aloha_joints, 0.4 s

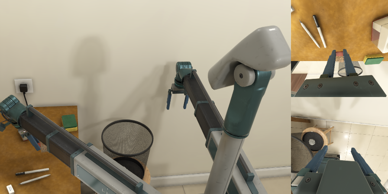R joints 0 153 189 0 -90 0, 793 -169 823, 0 0 -100, 0 -100 0, 80. L joints 41 110 140 16 -101 -122, 552 515 837, 3 -34 -94, 99 12 -1, 23. Torso joints 573. Camera -563 353 1917, 78 -20 -59, -18 -98 10
[0.712, 0.110, 0.140, 0.288, -1.767, -2.131, 0.29, 0.000, 0.153, 0.189, 0.000, -1.571, 0.000, 1.00, 0.573]

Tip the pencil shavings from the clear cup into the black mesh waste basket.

[0.681, 0.070, 0.100, 0.326, -1.618, -1.690, 0.22, 0.000, 0.153, 0.189, 0.000, -1.571, 0.000, 1.00, 0.573]
